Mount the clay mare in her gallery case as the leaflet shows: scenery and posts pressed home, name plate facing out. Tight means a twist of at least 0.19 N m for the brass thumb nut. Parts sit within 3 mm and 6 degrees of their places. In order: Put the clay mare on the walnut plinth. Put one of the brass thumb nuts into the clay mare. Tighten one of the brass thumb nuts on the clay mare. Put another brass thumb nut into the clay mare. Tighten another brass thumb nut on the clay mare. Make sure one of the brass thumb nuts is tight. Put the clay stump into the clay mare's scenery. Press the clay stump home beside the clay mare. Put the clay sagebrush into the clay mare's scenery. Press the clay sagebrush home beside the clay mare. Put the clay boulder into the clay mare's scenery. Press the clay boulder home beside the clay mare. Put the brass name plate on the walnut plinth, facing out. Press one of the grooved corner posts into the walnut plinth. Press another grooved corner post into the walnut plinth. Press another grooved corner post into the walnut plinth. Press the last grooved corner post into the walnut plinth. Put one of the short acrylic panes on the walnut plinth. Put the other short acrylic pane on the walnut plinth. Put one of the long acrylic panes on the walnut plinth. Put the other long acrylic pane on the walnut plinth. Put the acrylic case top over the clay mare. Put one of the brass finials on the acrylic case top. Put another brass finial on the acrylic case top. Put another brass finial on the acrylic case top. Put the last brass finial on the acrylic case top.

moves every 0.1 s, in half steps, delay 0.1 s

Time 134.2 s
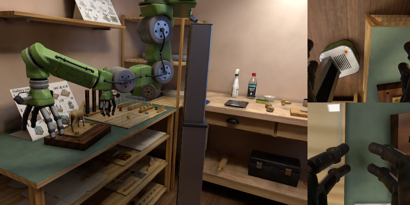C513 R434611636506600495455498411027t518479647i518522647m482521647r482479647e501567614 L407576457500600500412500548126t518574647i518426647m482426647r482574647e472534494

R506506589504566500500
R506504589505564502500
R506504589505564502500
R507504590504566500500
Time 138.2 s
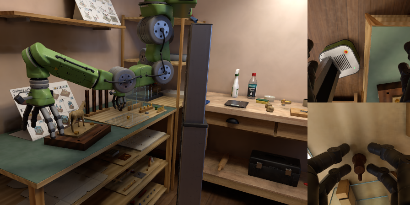C513 R439622721500600500424500565022t518481647i518520647m482519647r482481647e481549657 L407576457500600500412500548126t518574647i518426647m482426647r482574647e472534494

Rt500505500i500495500m500495500r500505500
Rt500505500i500495500m500495500r500505500
Rt500505500i500495500m500500499r500500499
Rt500505500i500495500m500500499r500500499
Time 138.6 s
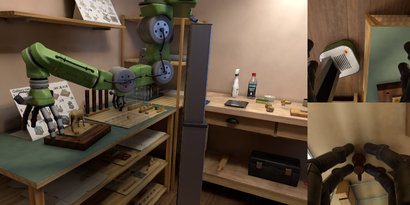C513 R439622721500600500424500565009t518488647i518513647m482515647r482484647e481549657 L407576457501600500412500548126t518574647i518426647m482426647r482574647e472534494

Rt500505500i500495500
Rt500505500i500495500
Ri500495500
Rt500502499i500497499m500497499r500503499
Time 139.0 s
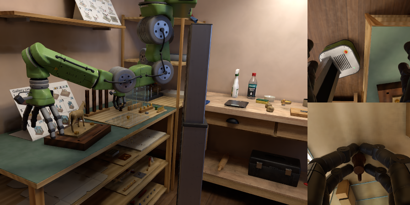C513 R439622721500600500424500565000t518494647i518508647m482516647r482483646e481549657 L407576457501600500412500548126t518574647i518426647m482426647r482574647e472534494

Rt500505497i500493496m500492497r500508497
Rt500503498i500496497m500495498r500505498
hold
Rr500504499
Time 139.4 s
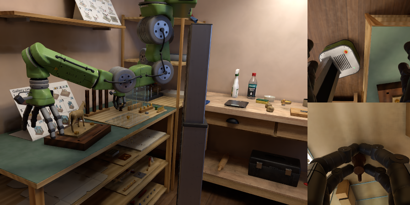C513 R439622721500600500424500565000t518495646i518508646m482515646r482485646e481549657 L407576457501600500412500548126t518574647i518426647m482426647r482574647e472534494

hold
R502496499
R502482499
R500468496
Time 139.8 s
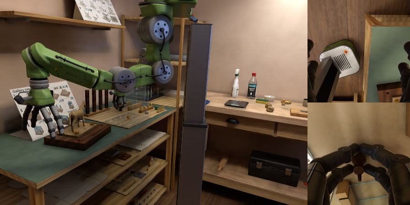C513 R439621721500600500424500565000t518495646i518508646m482515646r482484646e481549657 L407576457501600500412500548126t518574647i518426647m482426647r482574647e472534494

R495466485500494500500
R487474469498484501500
R474476448498466501500
R462474429498450501500
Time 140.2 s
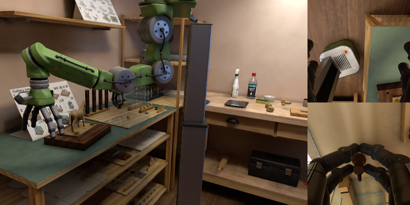C513 R437616717499600500419500559000t518495646i518508646m482515646r482484646e482550654 L407576457500600500412500548126t518574647i518426647m482426647r482574647e472534494

R455472419498440501500
R455472419498438501500
R458474425497436504500
R460474428497434504500
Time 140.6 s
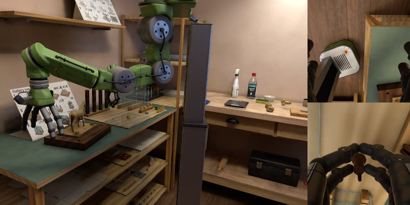C513 R428610701499600499402499521000t518495646i518508646m482515646r482484646e481555645 L407576457501600500412500548126t518574647i518426647m482426647r482574647e472534494

R460476433497434504500
R462476436497434504500
R463478440496434504500
R463476440496436504500
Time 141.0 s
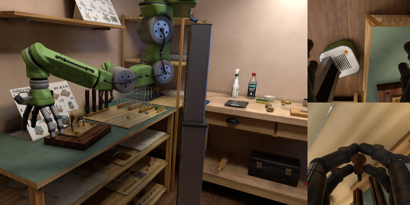C513 R420605687497600497404496473000t518495646i518508646m482515646r482484646e479556639 L407576457501600500412500548126t518574647i518426647m482426647r482574647e472534494

R464478442498436505500
R463478445498434505500t500502499
R464478446498434505500
R464478446498434505500
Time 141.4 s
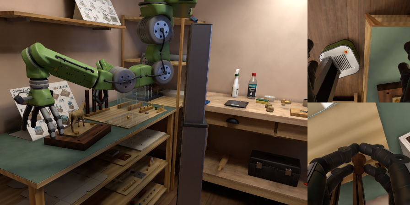C513 R412601675496600494427493432000t518495646i518508646m482515646r482484646e477556636 L407576457501600500412500548126t518574647i518426647m482426647r482574647e472534494

R465480448498436505500
R465478448498436505500
R467480447499436507500
R467480447499434507500
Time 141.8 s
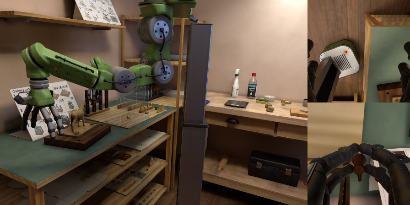C513 R404597664496600491466490407000t518495646i518508646m482515646r482484646e473554633 L407576457501600500412500548126t518574647i518426647m482426647r482574647e472534494

R468482449501434506500
R468482449501436506500t500502499
R470484448501436506500
R470484448501436506500
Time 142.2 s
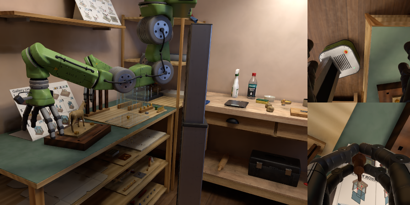C513 R397593653496599490512490401000t518495646i518508646m482515646r482484646e469552630 L407576457501600500412500548126t518574647i518426647m482426647r482574647e472534494

R470484448501434506500i500497499
R471488447501434506500
R472488445503436505500
R474490444503436505500
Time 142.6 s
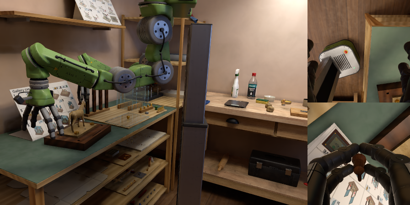C513 R391591641497599489557493418000t518495646i518508646m482515646r482484646e464549626 L407576457501600500412500548126t518574647i518426647m482426647r482574647e472534494

R476492443503436505500
R476494443503436505500
R478496442503436505500 L503498501
R481498440503434505500
